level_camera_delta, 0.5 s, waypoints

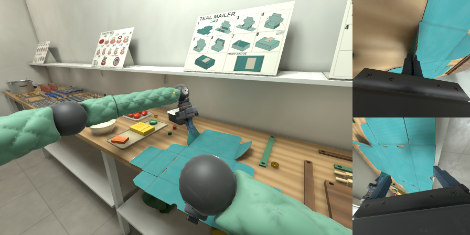R 58 355 321, 8 77 63, -40 60 -69, 110. L 69 385 723, 24 89 -38, 79 -41 -46, 2. Base. Camera 1229, -1 39 92, 100 3 0

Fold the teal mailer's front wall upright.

R497539502522499488500 L500500500500500500498 B500500500
